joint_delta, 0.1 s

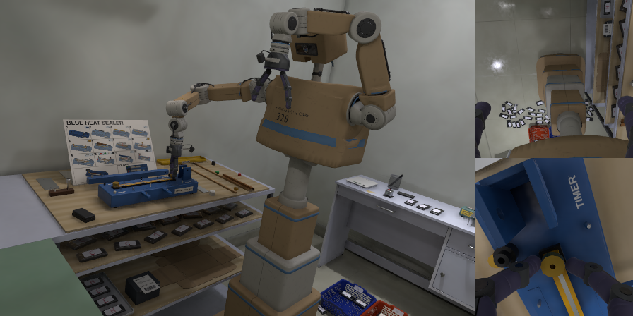R joints 67 63 -87 92 -73 -11 50, 339 -446 98, 0 0 -100, 39 92 0, 24, tips 0 -21 146, 0 20 146. L joints 159 -8 -129 81 -49 74 -87, 342 60 524, 0 0 -100, 0 -100 0, 126, tips 0 75 146, 0 -74 147. Torso joints 656. Base. Camera 1171 760 600, -69 -68 -25, -72 68 15

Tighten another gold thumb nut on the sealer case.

R514501479503508503228504t500499500i500502500 L500499500499500501500500 B500500500
